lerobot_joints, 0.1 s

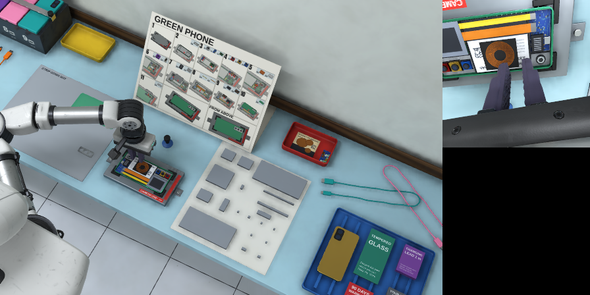R joints -59 100 81 119 76 93 112, 653 -16 52, -1 0 -100, -12 99 0, 16. Torso joints 503. Base. Camera -40 -593 1627, 46 21 -86, 47 -88 4
{"j1.pos": -58.7, "j2.pos": 99.9, "j3.pos": 80.8, "j4.pos": 119.1, "j5.pos": 76.3, "j6.pos": 93.1, "j7.pos": 111.6, "grip.pos": 14, "t1.pos": 503.0, "forward.pos": 0.0, "left.pos": 0.0, "turn_left.pos": 0.0}

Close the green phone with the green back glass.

{"j1.pos": -62.7, "j2.pos": 100.7, "j3.pos": 81.6, "j4.pos": 114.7, "j5.pos": 76.2, "j6.pos": 92.9, "j7.pos": 103.0, "grip.pos": 51, "t1.pos": 503.1, "forward.pos": 0.0, "left.pos": -0.1, "turn_left.pos": 0.0}
